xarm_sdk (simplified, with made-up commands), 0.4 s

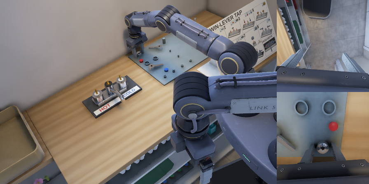R 276 -787 22, 0 0 -100, 94 35 0, 46. L 427 127 382, 0 0 -100, 0 100 0, 110. Base. Camera 591 428 974, -15 -69 -71, -93 35 -14
right.set_servo_cartesian([275.6, -786.7, 21.6, 179.9, 0.2, 110.4])
right.set_gripper_position(355)
left.set_servo_cartesian([427.0, 126.7, 382.0, 179.9, -0.1, -180.0])
left.set_gripper_position(850)
base.move(0.0, 0.0, 0.0)

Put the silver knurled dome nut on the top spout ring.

right.set_servo_cartesian([276.4, -786.8, 22.5, 179.9, 0.0, 110.4])
right.set_gripper_position(170)
left.set_servo_cartesian([427.0, 126.6, 382.0, 180.0, 0.0, -180.0])
